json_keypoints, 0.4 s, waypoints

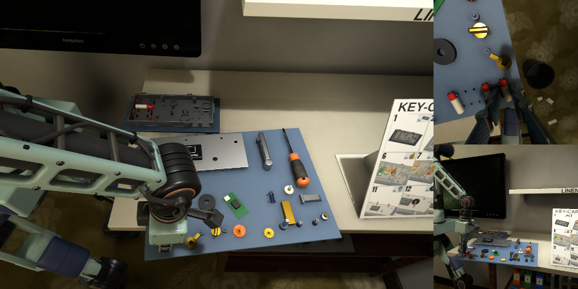R 383 -84 35, -16 -4 -99, 27 -96 0, 23. Base. Camera 506 -229 613, -7 59 -81, 99 16 3
{"arm": {"points": [402.2, -78.5, 153.1, 377.1, -63.0, 34.8, 388.8, -104.3, 34.7]}, "base": [0.0, 0.0, 0.000]}

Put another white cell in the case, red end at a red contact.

{"arm": {"points": [402.2, -78.3, 152.9, 378.8, -68.8, 34.6, 387.1, -98.3, 34.5]}}
